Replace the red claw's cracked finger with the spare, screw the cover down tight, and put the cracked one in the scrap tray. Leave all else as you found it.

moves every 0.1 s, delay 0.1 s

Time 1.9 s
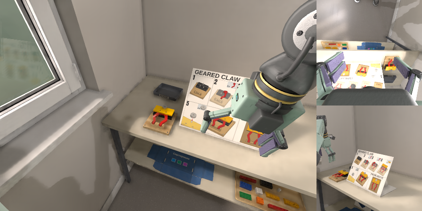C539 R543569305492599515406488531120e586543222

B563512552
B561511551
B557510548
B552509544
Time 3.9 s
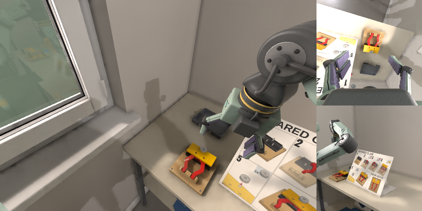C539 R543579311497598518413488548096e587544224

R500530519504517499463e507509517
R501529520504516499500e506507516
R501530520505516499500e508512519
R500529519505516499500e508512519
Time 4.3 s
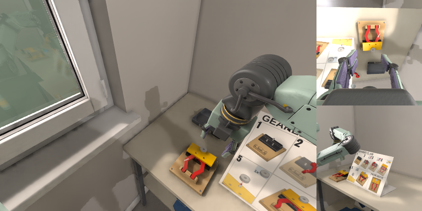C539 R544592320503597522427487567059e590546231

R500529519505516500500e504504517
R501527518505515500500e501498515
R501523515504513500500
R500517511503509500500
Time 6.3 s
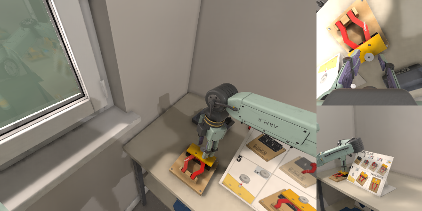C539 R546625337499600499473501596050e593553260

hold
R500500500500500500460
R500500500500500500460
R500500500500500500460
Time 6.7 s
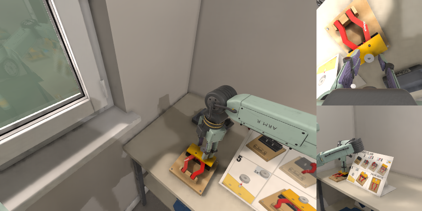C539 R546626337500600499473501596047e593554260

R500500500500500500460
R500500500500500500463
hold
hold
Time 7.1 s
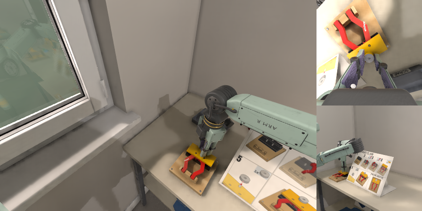C539 R546626337500600499473501596025e593554260

hold
hold
hold
R500500500500478500500
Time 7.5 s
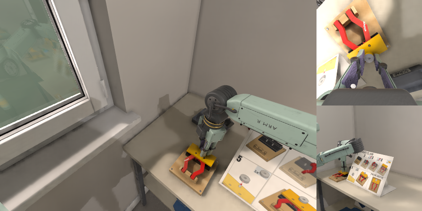C539 R546626337500600499473500596025e593554260

R500500500501455500500
R500500500501448500500
R500500500501447500500e504517500
R500500500501447500500
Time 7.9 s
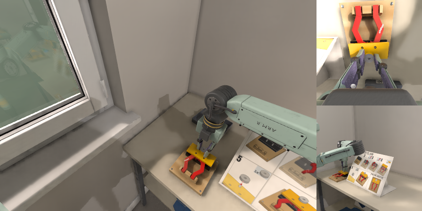C539 R546626337500600499421500561025e594557261

R500499500500447501500
R500499500500446501500
R500499500501446501500
R500499501501446501500
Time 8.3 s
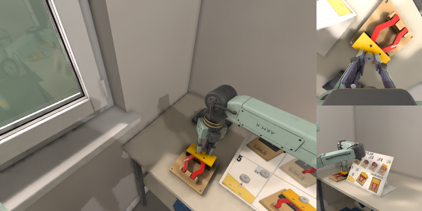C539 R546625336500600499401500485025e595563261

R500499501500446501500
R500499501500447501500e502515502
R500499501500447501500
R500499501500447501500
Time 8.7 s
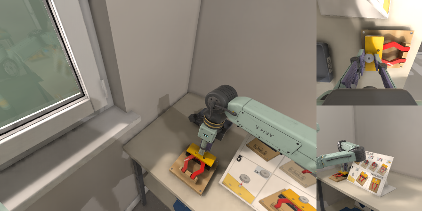C539 R546625336500600499444499417025e596569262

R500499501500447501500
R500499501500447501500
R500499501500447501500
R500499501500448501500
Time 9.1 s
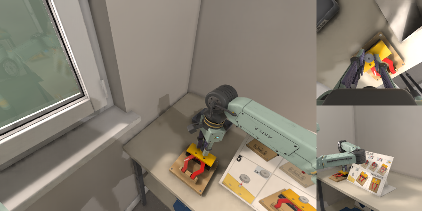C539 R546625336499600499532499405025e596574263

R500499501500446500500
R500499501500446500500
R499499500500446501500e500494499
R499499500500447501500
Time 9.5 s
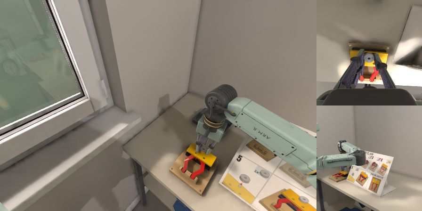C539 R546625337500600499586499450025e596577263

R499499500500447501500
R500499500500446501500
R500499500500450501510
R500499500500469501500
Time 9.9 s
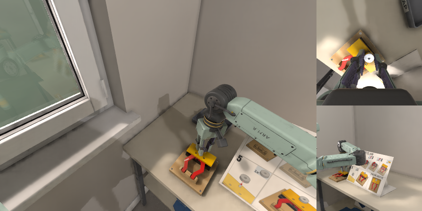C539 R546625337500600499596500528025e596576263

R500500500500495501500
R500501500500522500500
R500500500500544500500
R500500499500553500500
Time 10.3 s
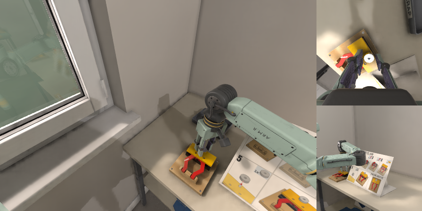C539 R546625337500600499599500510035e596576263

R500500500500554500500
R500500500500555500500
R500500500500555500500
R500500499499553500500
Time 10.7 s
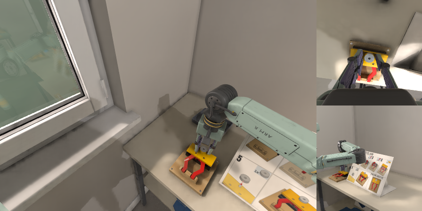C539 R546625337499600499581500442035e596573262

R500500500500554500500
R500500500500555500500
R500499500500554500500
R500499500500553500500
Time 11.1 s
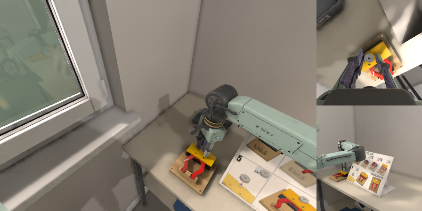C539 R546625337499600499512499401035e596568262

R500500500500554500500
R500500500500554500500
R500500500500554500500
R500500499500554500500
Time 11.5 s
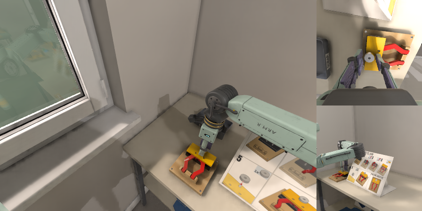C539 R546625337499600500435499424035e595562261

R500500500500554500500
R500500500500554500500
R500500500500554500500
R500500500500554500500
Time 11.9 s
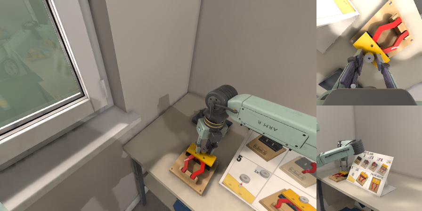C539 R546625336499600500400499496035e594556260

R500500500500555500500e497490499
R500500499500554500500e501503500
R501500500500554500500
R501500500500554500500e500501501
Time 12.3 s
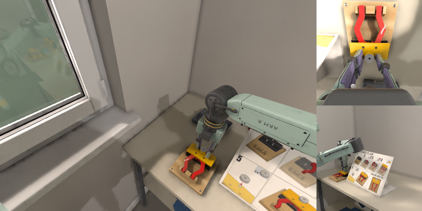C539 R546625336500600500430500572035e593552260

R500499500499555500500e501504501
R500500500499554500500
R500500500500554500496e501503500
R500500500500554499500e502505501
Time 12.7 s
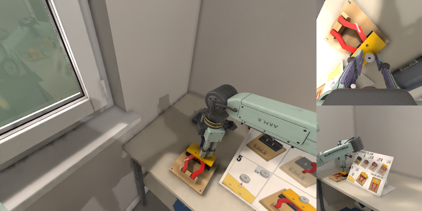C539 R546625336500600499506501600035e592551260

R500501500500551500466
R500500500500532500500
R500499499500511499500
hold
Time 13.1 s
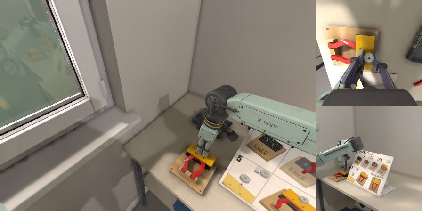C539 R546625336500600499561500579025e592550260

R500499499501500500500
hold
hold
R500499500500476500500
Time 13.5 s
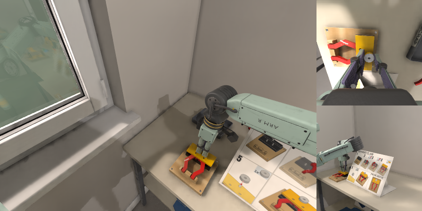C539 R546625336500600500562500579025e592550259

R500499499500453499500
R500499499500445499500
R500499499499445499500e506518501
R500499499500446499500
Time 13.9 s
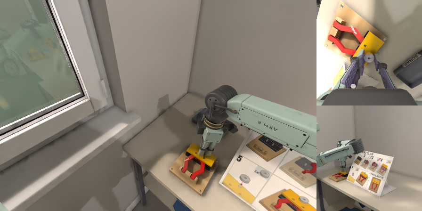C539 R546625336500600500501500600025e593554260

R500499499500445500500
R500499499499445500500
R500499499499444500500
R501499499499445499500
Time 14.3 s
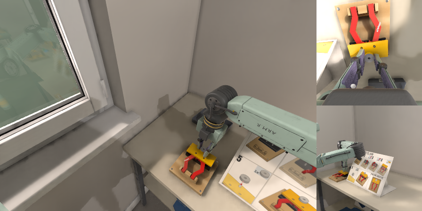C539 R546625337500600501427500568025e595561260

R501499499500444499500
R501499499500445499500e502514501
R501499499499445499500
R501499499499445499500
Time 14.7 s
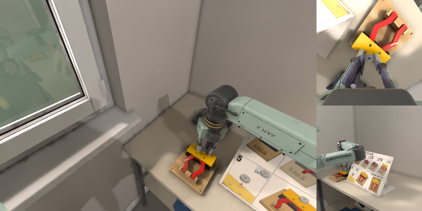C539 R546625337500600501400500491025e596567261

R501499499500445499500
R501499499500445499500
R501499499500445499500
R501499499500445499500
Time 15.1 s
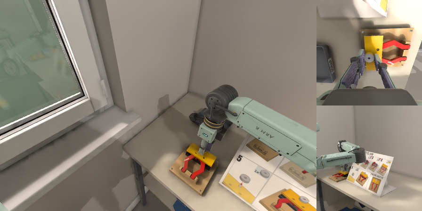C539 R546625336499600500440500420025e596571261

R501499499500445499500
R501499500500445499500e501512502
R501499500500445499500
R501499500500446499500
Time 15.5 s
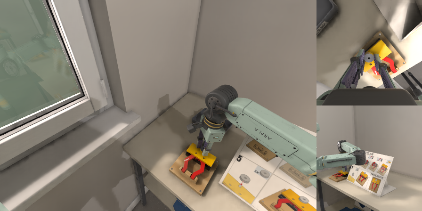C539 R546625336500600500519500402025e597576262

R501499500500445499500e500490498
R501499500500445499500
R501499500500446499500
R501499500500446500500
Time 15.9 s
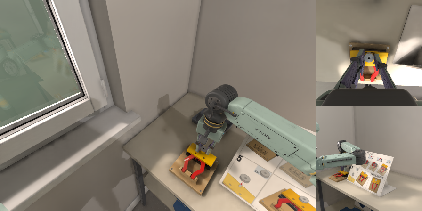C539 R546625336500600500586500448025e597575262

R501499500500446499500
R501499500500446499500
R500499500500449499510
R500499500500468499500
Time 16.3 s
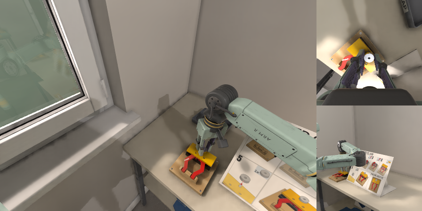C539 R546625336500600500596500528025e597578263

R500499500500493500500
R500500500500522500500
R500500500500544500500
R500500500500553500500
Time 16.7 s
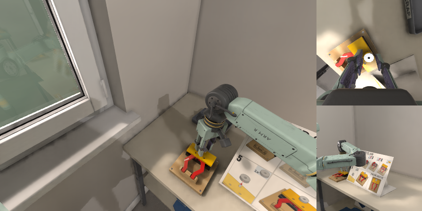C539 R546624336500600500598500522035e597578263

R500500500500554500500
R500500500500554500500
R500500500500554500500
R500500500501555501500
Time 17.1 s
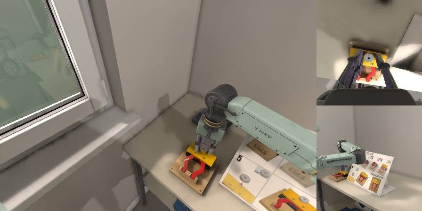C539 R546624336501600499582499443035e596574263

R500500500501555501500
R500500499500554500500
R500500500500555500500
R500500500500554500500e500493498
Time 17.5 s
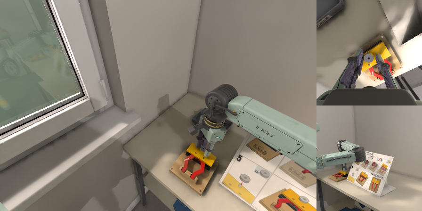C539 R546625336500600500512500401035e596569261

R500500500500553501500
R500500500501554501500
R500500500501554500500
R499500500500555500500
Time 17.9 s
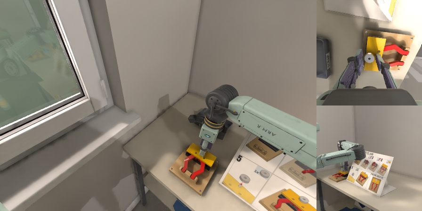C539 R546625336500600500436500424035e596566261

R500499500500554500500
R500499500500553500500
R500500500500555501500
R500500500501554500500
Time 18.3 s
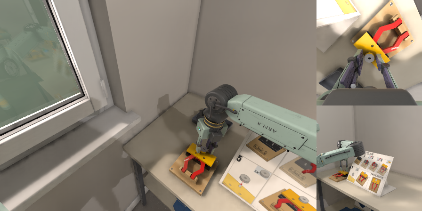C539 R546625336500600500400500496035e594559260

R500500500501555500500
R500500500500553501500e497488498
R501500500500553500500
R500500500500554500500e500500500
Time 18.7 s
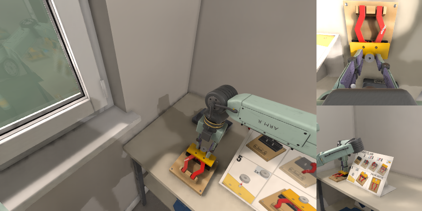C539 R546625336500600500437500578035e592551260

R499500500500554500500e502505500
R500500500500555500500e500499500
R500500500500554500496e501503501
R500500500500553500500
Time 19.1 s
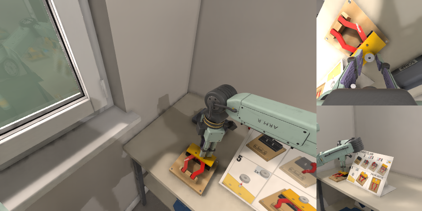C539 R546625336501600500516500599034e593553260

R500500500501550500466e497492499
R500500500501532500500
R500500500500511501500
hold
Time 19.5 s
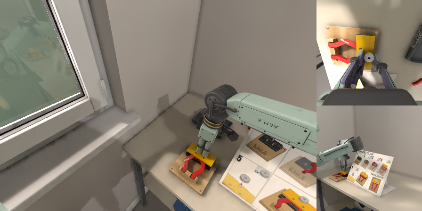C539 R546625336501600500560499580026e592550260

hold
R500500500500477500500
R500500500500454499500
R500500500500446499500
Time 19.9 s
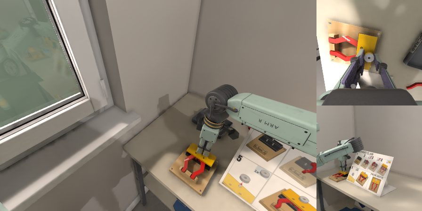C539 R546625337500600500540500592025e592551259

R500500499500445500500
R500500499500445500500
R500500499500446499500e504516502
R500500499500446499500
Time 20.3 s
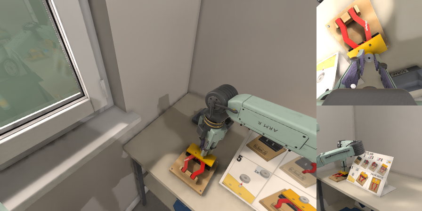C539 R546625337500600500458500591025e594558260

R500500499499446499500
R501500499499446499500
R501500499499446499500
R501500499499445499500e502514502
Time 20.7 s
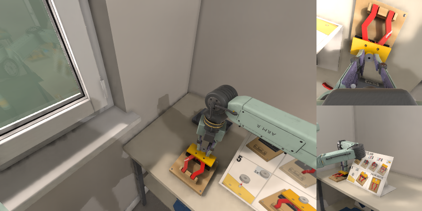C539 R546625337500600501405500531025e596564260

R501500499500445499500
R501500499500447499500
R501500499500446499500
R501499499500445499500
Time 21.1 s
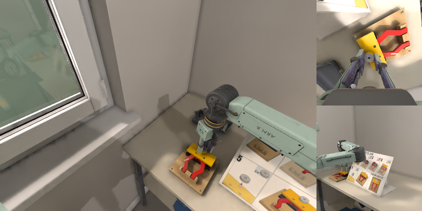C539 R546624337499600501413500451025e596569261

R501499499500445498500
R501499499500446498500
R501499499500445499500
R501499500500446499500e500510503
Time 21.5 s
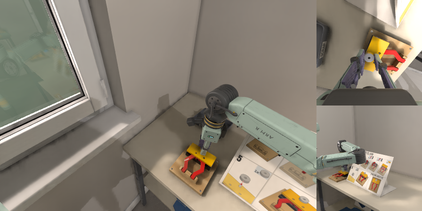C539 R546624336499600500478500402025e597573262

R501499500500446499500
R501499500500446499500
R501499500500446499500e501492497
R501499500500446499500e500488498
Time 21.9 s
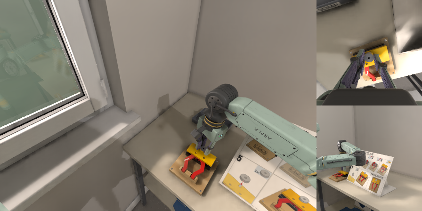C539 R546624336500600500557500418025e597577263

R501499500500446499500
R501499500500445499500
R501499500500445499500
R501499500500446499500
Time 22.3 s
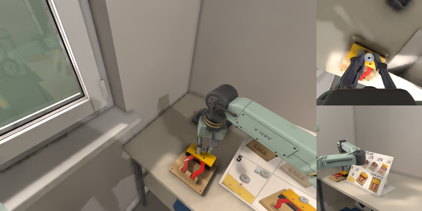C539 R546625336500600500599500488025e597576262

R501499500500450499510
R501499500500470499500
R500500499500494500500
R499500500500521500500
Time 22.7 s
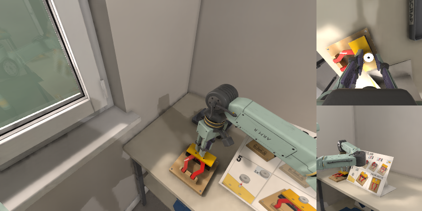C539 R546624336500600500590500543035e597578263

R500500500500543500500
R500500500500554500500
R500500500500554500500
R500500500500554500500e500495499
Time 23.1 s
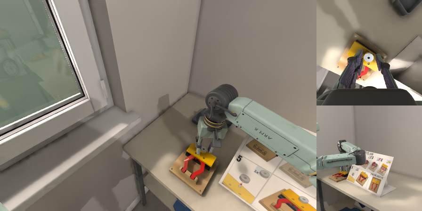C539 R546625336500600500596500471035e596575262

R500500500501555501500
R500500500501554501500
R500500500500555500500
R500500500500554500500
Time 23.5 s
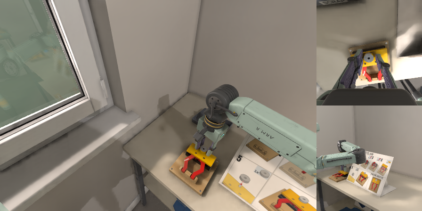C539 R546624336500600500551500414035e596573262

R499500500500554501500
R500500500500555501500
R500500500500553500500
R500500500500554500500
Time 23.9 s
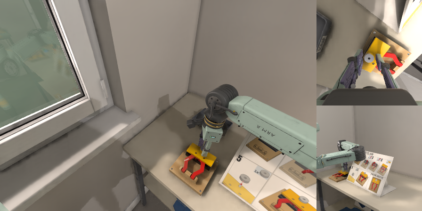C539 R546624337500600500472500404035e596568261

R500500500501555500500
R500500500501554500500
R500500500500554501500e498491499
R500500500500554501500
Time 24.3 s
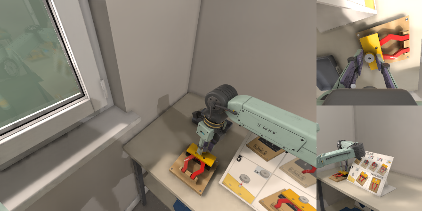C539 R546624336501600500410501456035e595562260

R500500500500555500500
R500500500500555500500
R500500500501555500500
R500500499501554500500
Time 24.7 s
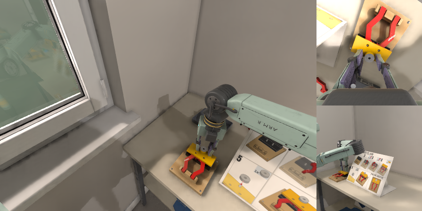C539 R546625337501600500407500537035e594556260

R500500500500555500500e497488499
R500500500500554501500e501504501
R500500500500555501500e501504500
R500500500500555500500
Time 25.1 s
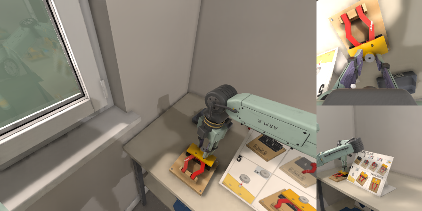C539 R546625336500600500465500594035e593553260

R500500500500554500496e500501501
R500500500501554500500e502505500
R501501500500550500466
R500500500500532500500
